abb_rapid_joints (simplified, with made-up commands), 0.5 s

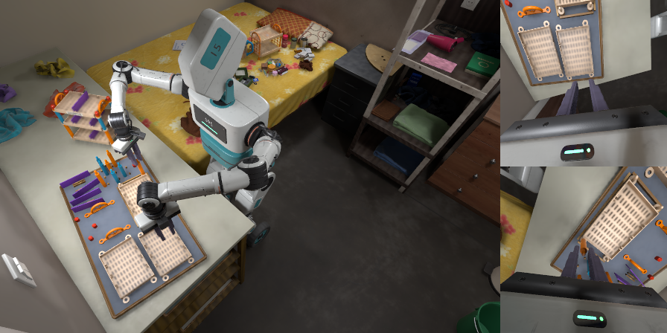R joints 105 54 -101 114 -82 87 -52, 413 -235 149, 0 0 -100, 93 36 0, 23. L joints 127 29 -125 74 -55 86 -63, 540 220 263, 0 0 -100, -99 13 0, 27. Torso joints 347. Base. Camera 650 701 1218, -44 -41 -80, -70 71 3
T_ROB_R: MoveAbsJ [105.1,54.2,-101.5,114.2,-81.6,87.3,-52.3], v10, fine, tool0;
T_ROB_R: g_MoveTo 22.5;
T_ROB_L: MoveAbsJ [126.7,28.6,-124.7,73.8,-55.5,86.0,-63.5], v10, fine, tool0;
T_ROB_L: g_MoveTo 27.4;
Set_torso [347.3];
Set_base [0.0,0.0,0.0];

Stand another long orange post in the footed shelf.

T_ROB_R: MoveAbsJ [109.8,56.7,-98.1,108.8,-77.1,94.6,-51.0], v150, fine, tool0;
T_ROB_L: MoveAbsJ [126.6,28.6,-124.7,73.8,-55.5,86.0,-63.4], v10, fine, tool0;
Set_base [-0.1,0.0,0.0];
